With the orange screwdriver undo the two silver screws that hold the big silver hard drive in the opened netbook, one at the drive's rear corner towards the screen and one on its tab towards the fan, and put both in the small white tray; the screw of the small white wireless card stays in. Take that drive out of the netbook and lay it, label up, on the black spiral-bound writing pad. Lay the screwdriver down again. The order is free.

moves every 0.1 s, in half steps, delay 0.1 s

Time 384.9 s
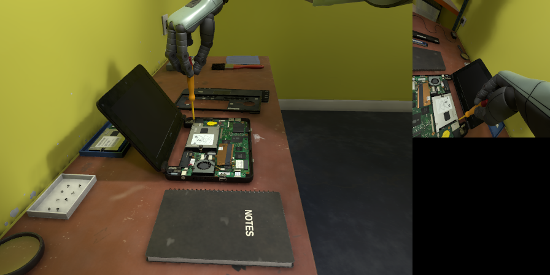C529 R489549418492600501412493452003t520545648i531566650m507569650r486552567e571502372

R501502496502558499500
R501502496502558501500
R501500496501558502500
R499500496500558500500
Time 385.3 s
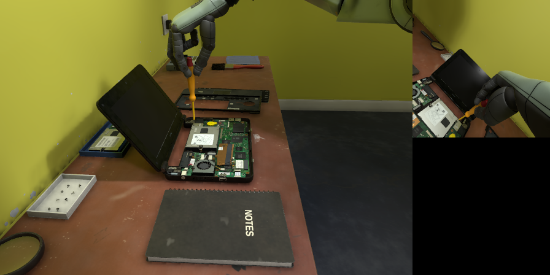C529 R490549417493600505400493496003t520545648i531566650m507569650r486552567e579509360

R499500498502560499500
R497500497502560499500
R497502497502558499500
R497502497502558499500
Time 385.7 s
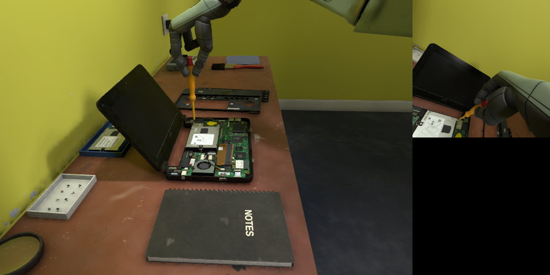C529 R489549417496600507409493540003t520545648i531566650m507569650r486552567e584513350

R498500499502558499500
R498500499502558499500
R497502497499560498500
R497502497499560498500
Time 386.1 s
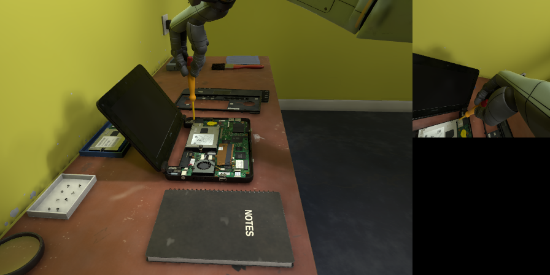C529 R489549416499600508435493576003t520545648i531566650m507569650r486552567e583514345

R496500499501558498500
R496500501501558498500
R496500501499560498500
R496500499499560498500
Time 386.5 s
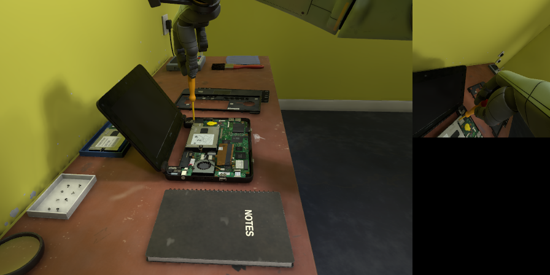C529 R489549416502600508475493597003t520545648i531566650m507569650r486552567e576512345

R496500499499560498500
R496500501499560498500
R498500501499558496500
R498500501499556496500
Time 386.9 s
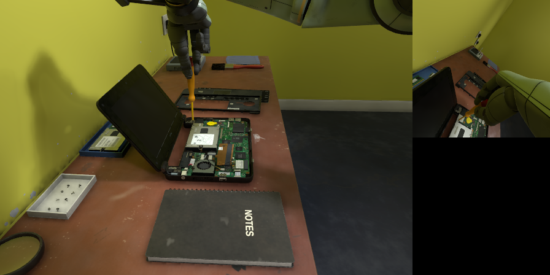C529 R488549416505600506520493598003t520545648i531566650m507569650r486552567e563506348

R498500501499552498500
R498502501499544498500
R498502501499530498500
R501500502499518498500
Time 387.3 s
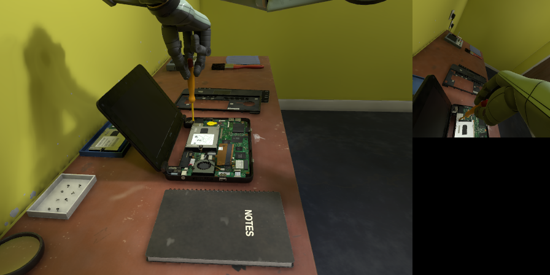C529 R488549416508600504554493584003t520545648i531566650m507569650r486552567e551498352

hold
R500500500498502501500
hold
hold
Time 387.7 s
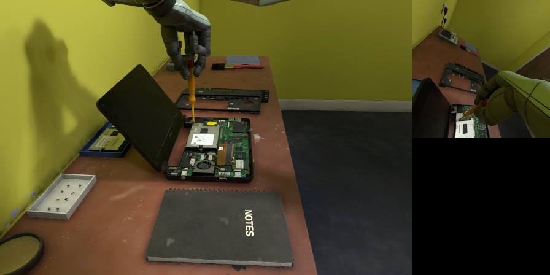C529 R488549416508600503559493581003t520545648i531566650m507569650r486552567e548496354

hold
R501502502
R499506502
hold
R501500502
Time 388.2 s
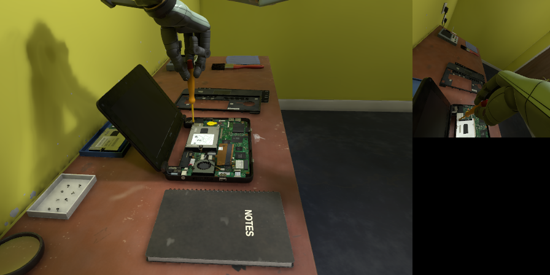C529 R487550417508600502559493581003t520545648i531566650m507569650r486552567e548495354

hold
hold
hold
R499500498500498500500
hold
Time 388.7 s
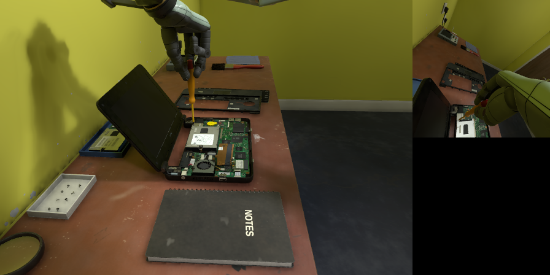C529 R488550417508600502558493581003t520545648i531566650m507569650r486552567e548495354

hold
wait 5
R502500501
hold
hold
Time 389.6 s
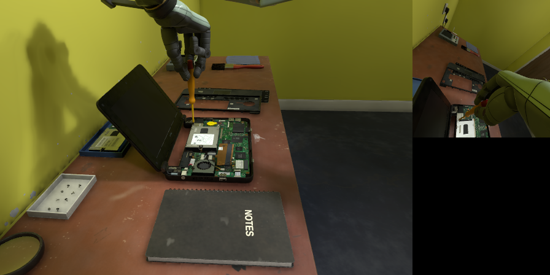C529 R488550417508600503558493581003t520545648i531566650m507569650r486552567e548496354

hold
hold
hold
hold
R500498500500502500500
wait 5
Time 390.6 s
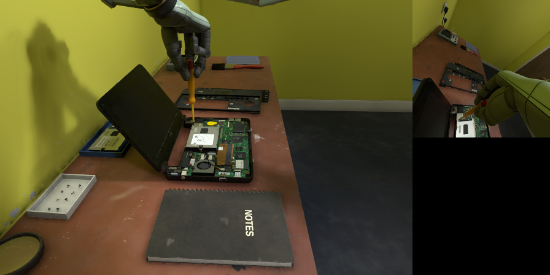C529 R488550417508600502558493581003t520545648i531566650m507569650r486552567e548495354

R500500500500498500500
hold
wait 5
R500502500
R500506500
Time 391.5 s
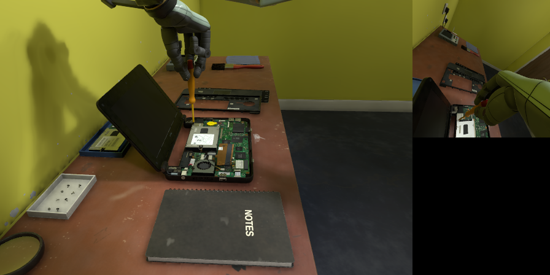C529 R488550417508600503558493581003t520545648i531566650m507569650r486552567e548496354

hold
hold
hold
R499504498500486500500
R501504498500470500500
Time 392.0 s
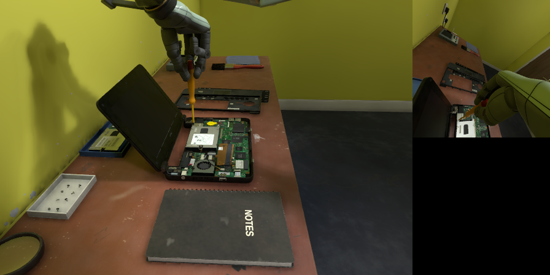C529 R487551417508600503558493581003t520545648i531566650m507569650r486552567e548495354

R503504497500454500500
R503504497500442500500
R503504497500438500500
R503504497500436500500
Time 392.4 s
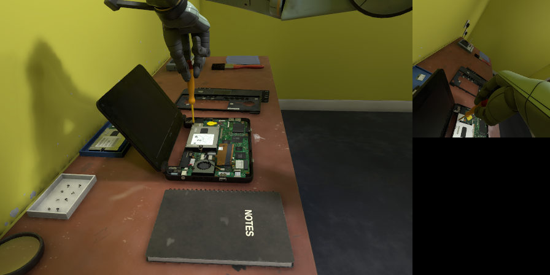C529 R487551417507600505529493595003t520545648i531566650m507569650r486552567e557503350

R503504497501436502500
R503504497501436502500
R506504498500436500500
R506504498500436500500
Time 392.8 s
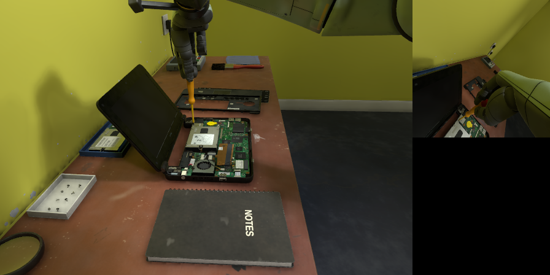C529 R488551416504600508482493598003t520545648i531566650m507569650r486552567e572510346

R504504499501438502500
R504504499499438502500
R506504500498440501500
R506504500500442500500
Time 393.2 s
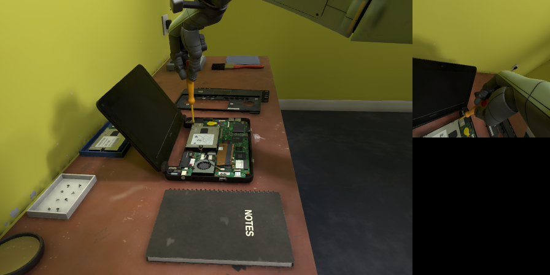C529 R488551416500600509439493579003t520545648i531566650m507569650r486552567e581513345

R504504501500442500500
R504504501498442501500
R504504501498442501500
R504504501498440501500
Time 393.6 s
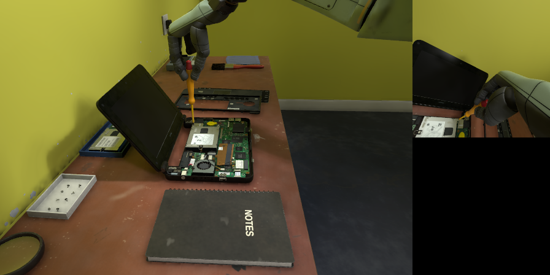C529 R489551416497600508411493545003t520545648i531566650m507569650r486552567e584514348

R503504503498438501500
R503504503498438501500
R503504503498436501500
R503504503500436500500
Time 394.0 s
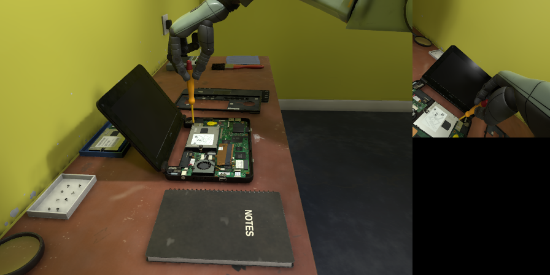C529 R489551416493600506400493501003t520545648i531566650m507569650r486552567e581511356

R503504503499436498500t499515495i497491497
R503504503498436499500
R503504503498436499500
R501504504499436498500
